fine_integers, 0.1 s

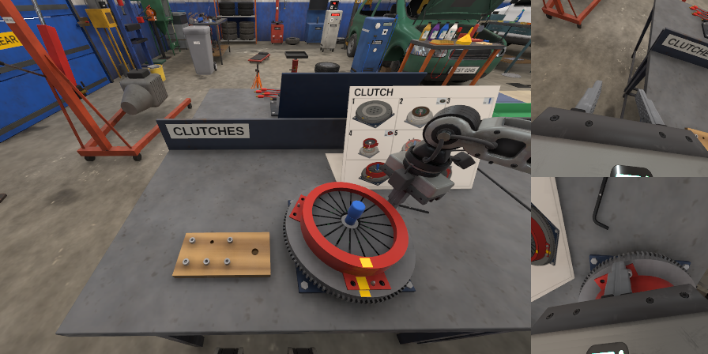R 401 -312 75, -1 0 -100, -95 -31 1, 0. L 344 531 228, 76 6 -64, 8 -100 0, 60. Base. Head 0 44. Camera 122 0 438, 72 0 -70, 0 -100 0
40141,-31220,7463,25386,-18408,-50,0,34439,53104,22780,-28150,-1187,-13093,5981,0,0,0,1,7689

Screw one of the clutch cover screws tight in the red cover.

37840,-31320,7464,25386,-18408,-50,40,34404,53109,22789,-28149,-1187,-13099,5981,29,-25,-1,15,7688
